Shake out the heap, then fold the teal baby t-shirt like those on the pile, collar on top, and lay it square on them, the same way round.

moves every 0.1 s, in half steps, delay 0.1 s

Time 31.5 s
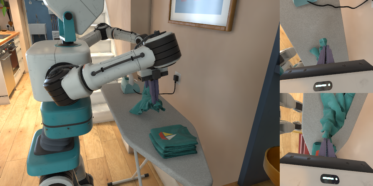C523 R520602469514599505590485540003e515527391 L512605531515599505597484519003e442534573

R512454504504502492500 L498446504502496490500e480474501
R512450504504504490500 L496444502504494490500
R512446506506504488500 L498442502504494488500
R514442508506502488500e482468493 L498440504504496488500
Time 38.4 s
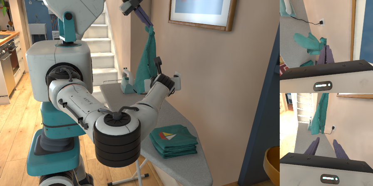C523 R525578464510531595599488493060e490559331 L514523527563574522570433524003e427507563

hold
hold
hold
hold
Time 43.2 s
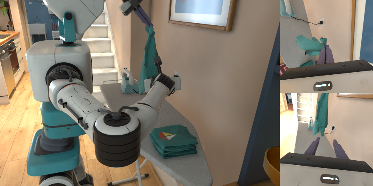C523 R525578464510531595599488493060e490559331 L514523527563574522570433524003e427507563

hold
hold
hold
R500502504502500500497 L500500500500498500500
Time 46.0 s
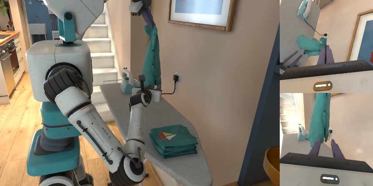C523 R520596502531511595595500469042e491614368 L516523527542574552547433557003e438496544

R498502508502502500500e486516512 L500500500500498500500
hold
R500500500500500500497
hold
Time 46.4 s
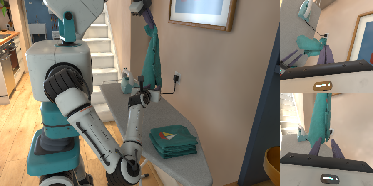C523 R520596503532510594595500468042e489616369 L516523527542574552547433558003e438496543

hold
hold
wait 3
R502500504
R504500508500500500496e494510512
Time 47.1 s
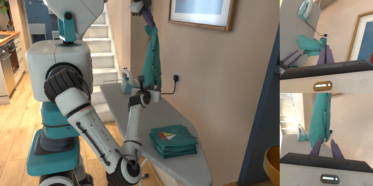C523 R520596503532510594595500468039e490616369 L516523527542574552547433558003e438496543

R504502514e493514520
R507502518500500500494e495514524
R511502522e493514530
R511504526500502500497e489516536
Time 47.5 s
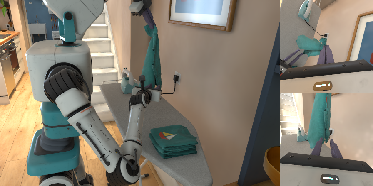C523 R522597506531510594595500468033e488619375 L516523527542574552547433558003e438496543

R511502528e487518538
R513502526e489516538
R511502524e495510532
R509502524
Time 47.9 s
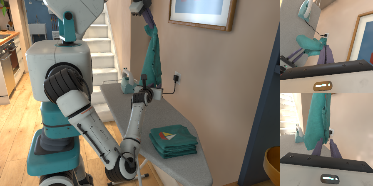C523 R524597513532510594595500468030e486622383 L516523527542574552547433558003e438496543

R509502522
R507502520500500500497
R507502520
R507502522
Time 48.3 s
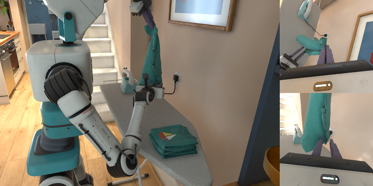C523 R526598517532510594595500468030e487622387 L516523527542574552547433558003e438496543

R507502522
R507502520
R507502518
R504502514
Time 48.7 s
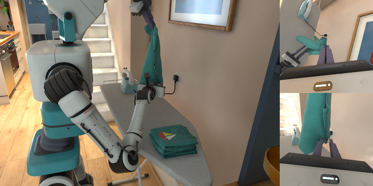C523 R528598522532510594595500468027e488621392 L516523527542574552547433558003e438496543

R502500510
R502500506
hold
hold
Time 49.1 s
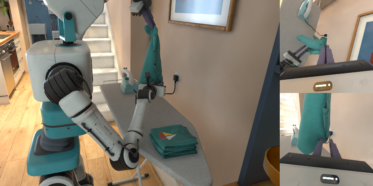C523 R528598524532510594595500468027e489621393 L516523527542574552547433558003e438496543

R500500500
hold
hold
hold
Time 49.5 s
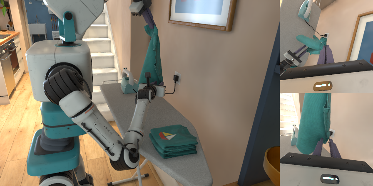C523 R528598524532510594595500468027e489621393 L516523527542574552547433558003e438496543

hold
hold
hold
hold
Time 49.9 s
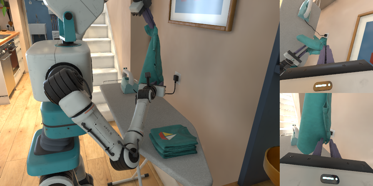C523 R528598524532510594595500468027e489621393 L516523527542574552547433558003e438496543

hold
hold
hold
hold
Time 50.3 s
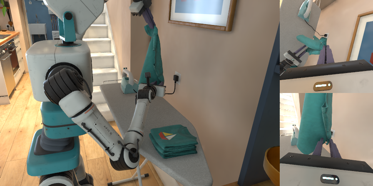C523 R528598524532510594595500468027e489621393 L516523527542574552547433558003e438496543

hold
hold
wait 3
R498498498
R498496494
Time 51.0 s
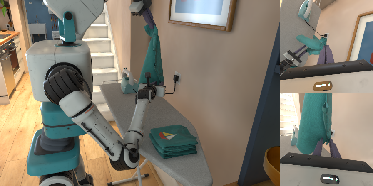C523 R528598524532510594595500468027e488621393 L516523527542574552547433558003e438496543

R496494486
R491490482
R491488480
R491486480
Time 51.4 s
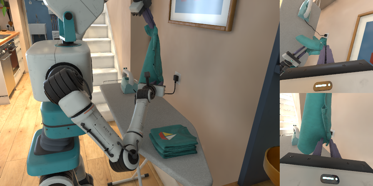C523 R527596520532510594595500468027e488621390 L516523527542574552547433558003e438496543

R491484480
R491484482
R494486488
R496486492
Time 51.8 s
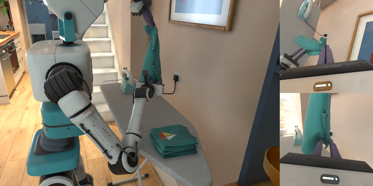C523 R525593516532510594595500468027e488621388 L516523527542574552547433558003e438496543

R498486496
R500484500
R500482504
R498482504
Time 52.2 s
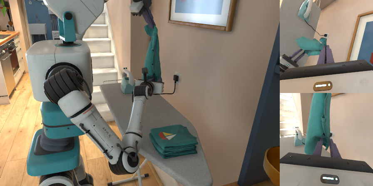C523 R525590516532510594595500468027e489621389 L516523527542574552547433558003e438496543

R498484504
R500484506e512490508
R500486506
R500488504
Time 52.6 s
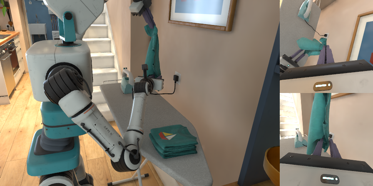C523 R524586517532510594595500468027e491619391 L516523527542574552547433558003e438496543

R498490502
R500494502
R500498502
hold
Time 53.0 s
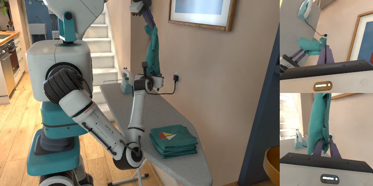C523 R524585517532510594595500468027e492619392 L516523527542574552547433558003e438496543

hold
hold
hold
hold
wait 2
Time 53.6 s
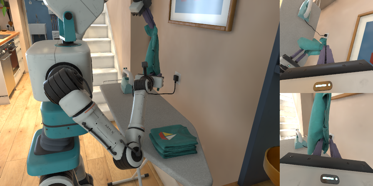C523 R524585518532510594595500468027e492619392 L516523527542574552547433558003e438496543

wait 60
R500500500500500500493
hold
hold
R500498500500500500504
hold
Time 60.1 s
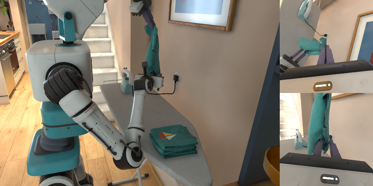C523 R524585518532510594595500468020e492619392 L516523527542574552547433558003e438496543

R500500500
R500500500500500500492
hold
R500500500500498500490
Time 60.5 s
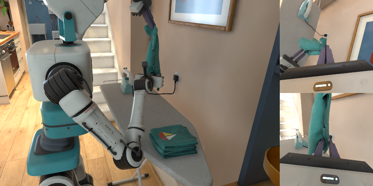C523 R524585518532510594595500468021e492619392 L516523527542574552547433558003e438496543

hold
R500502500500500500491
R500500500500500500494
hold
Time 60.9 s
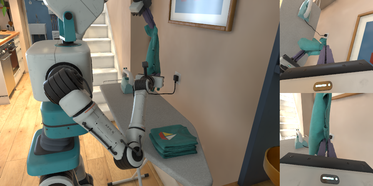C523 R524585518532510594595500468004e492618391 L516523527542574552547433558003e438496543

hold
hold
hold
hold
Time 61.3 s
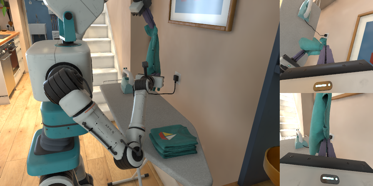C523 R524584518531510594595500468004e492618391 L516523527542574552547433558003e438496543

hold
hold
hold
hold
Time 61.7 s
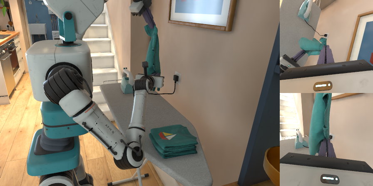C523 R524584518531510594595500468004e492618391 L516523527542574552547433558003e438496543

hold
hold
hold
hold
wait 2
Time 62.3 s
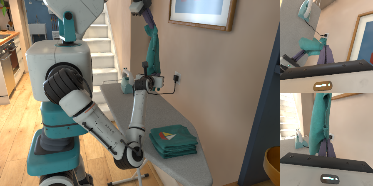C523 R524584518531510594595500468004e492618391 L516523527542574552547433558003e438496543

hold
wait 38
R500500498498500500500
R500498494
R502496490496502498500 L498504502498502500500
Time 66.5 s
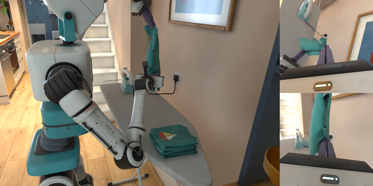C523 R524584517531511594595500468004e493618391 L516523527542574552547433558003e438496543

R502494486492502496500 L498506502498504500500
R501492482490502496500 L498508504498504500500
R503490478490502494500 L498508504498504500500
R503488474488502494500 L498508504498506502500
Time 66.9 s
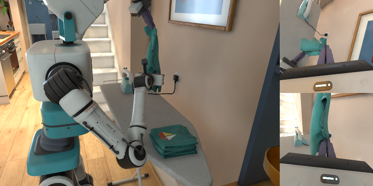C523 R525583513534516593594494467004e495615389 L516525528543575550549434557003e437497546

R503488472486502494500 L496510504500508502500
R503486472484502493500 L496512506498508502500
R505486470482502493500 L496512506498508500500
R505484468482502493500 L496512506498508500500
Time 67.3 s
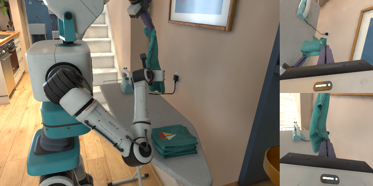C523 R526580506536525590593486466004e501610387 L515527529545576546553435554003e435499550

R503484468482502493500 L496512504498508502500
R503484468482502493500 L496514506498510502500
R505482470480502493500 L496514506498510502500
R505482470480502491500 L496514508498510502500
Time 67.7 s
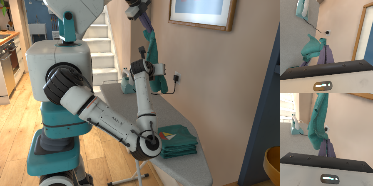C523 R526576499539536585591476468004e508601386 L514530531548577542558436551003e433501555

R505482472480502491500 L496512506498510502500
R503482474480502493500 L496512506498508502500
R501480476480500493500 L496512506498508502500
R501482480480500493500 L496512506498508502500
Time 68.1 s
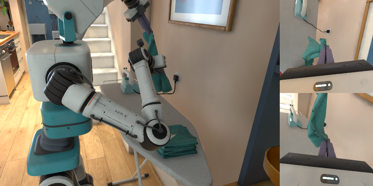C523 R527571493543547577589464472004e513591387 L513533532550578537563438547003e432504559

R503482484482500493500 L496510506498508502500
R504480488482500493500 L496510506498508500500
R504478488480500495500 L496510506500508500500
R502476488476500495500 L496510506500508502500
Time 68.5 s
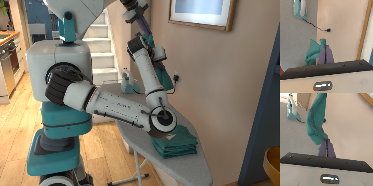C523 R528567490545554571587457477004e518581390 L513535533551579534565439544003e430507562

R502472488474498493500 L496510506498508502500
R502468490474496493500e517424515 L496510508498510502500
R502466490474496493500e512406508 L494512508500510502500
R502466488472498493500e508404510 L494512506500510502500
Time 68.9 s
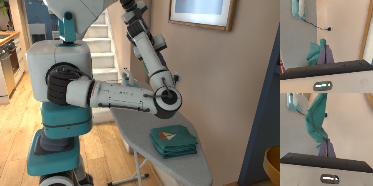C523 R528560487548566558585448490004e521564394 L512538535552580529570440539003e427510566

R502464488470498493500e500408514 L496510506500510502500
R502464490470496493500e494410512 L496510508498510502500
R502464490472496493500e488412510 L494510508498510502500
R500462492472496493500e482412513 L494510506500508502500
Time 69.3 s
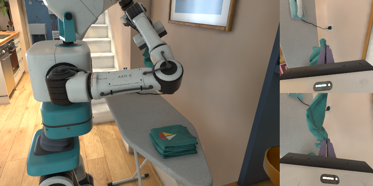C523 R529552485550575543582443504004e520544397 L511540537553581525573441535003e425513569

R500464492472496495500e478420515 L496510506500508502500
R502466492474496495500e476428513 L496510506500508502500
R502470492476496495500e474434513 L496508506500508502500
R500472494480498495500e472440511 L496506506500508500500
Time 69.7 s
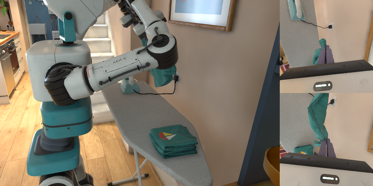C523 R529545483552580528579442518004e515527400 L510542538554581522576442530003e423516571

R500474496482498495500e472448511 L498506504498506500500
R502478496484498497500e476458511 L498506504498504502500
R502482496488498498500e480468509 L498504504500504502500
R500488498492498498500e484476505 L500504502
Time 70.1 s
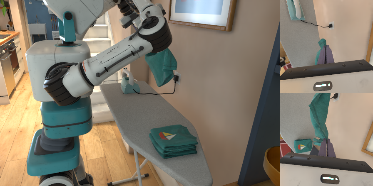C523 R529540482554582520578443525004e509517403 L509544539554582519577443528003e422518573

R500492498494498498500e488482502 L500502502500502500500
Re494490500
hold
hold
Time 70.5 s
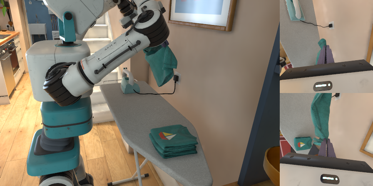C523 R529540482554582519578443527004e508515403 L509544539554582519577443528003e422518573

hold
hold
hold
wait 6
R514452506e468456501 L512452504e507476484
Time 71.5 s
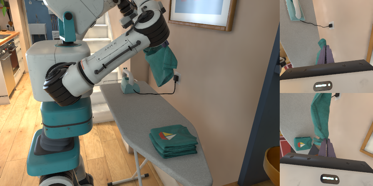C523 R529540482554582519578443527004e508515403 L509544539554582519577443528003e422518573

R528404511e436420506 L526404509e521454465
R528382511e431426524 L530384509e531448455
R526400509e447456536 L528402509e529458457
R508490502 L508492504502500498500e504498496
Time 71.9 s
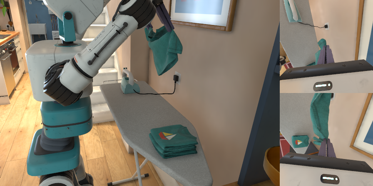C523 R535517484553582519578443527004e495501408 L515522541554582518578443528003e428508564

R486582496 L486584494e477538537
R476624493 L474626493e468554551
R472628489 L470630491e471554545
R480580493 L482580493e483532525
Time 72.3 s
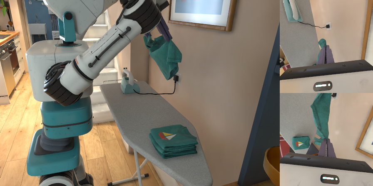C523 R531540483555582519577442527004e503508399 L511545540555581519577442527003e422518573

R504478502 L504478500e506490492
R520398507 L520398507e525458467
R524374507 L526374507e531446455
R526378509 L526378507e530446449
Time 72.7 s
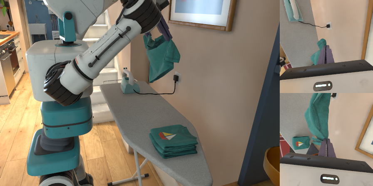C523 R534526484554582519578443527004e498503404 L514530541554582518578443528003e425512568

R510452504 L510452504
R488556496 L488556498
R478616493 L478616495
R474630491 L474630491e467552545
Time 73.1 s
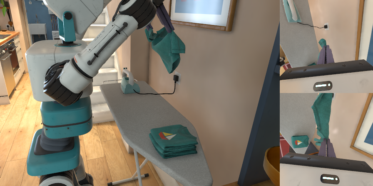C523 R532535483554582519577443527004e500505402 L512539540555581519577442527003e424515570

R476604491 L476604491
R496510498 L496508498
R518416505 L516416505
R524376509 L524378507e529446455
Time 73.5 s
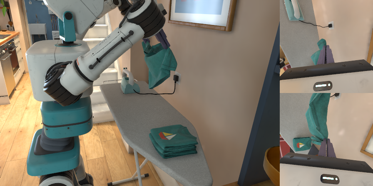C523 R532535483554582519577443527004e502506401 L512539540554582519577443528003e424516571

R526374509 L526374509e528442447
R516424505 L516422507
R494526498 L496526498
R480602495 L482604493
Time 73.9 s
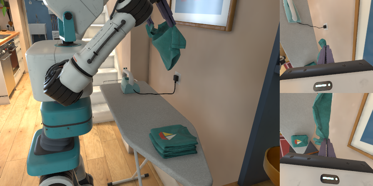C523 R534522484554582519578443527004e497503406 L515526541554582519577443527003e426510566

R476628491 L474630493e468554549
R472624489 L472626491e469548539
R478584491 L480584493
L490530496
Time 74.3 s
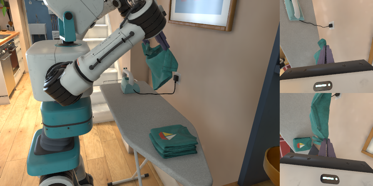C523 R529546482555582519577442527004e505510398 L510551539555581519577442527003e420520575

R498482500 L498480500
R498450502 L500450500
R498456500 L500456500
L500482498
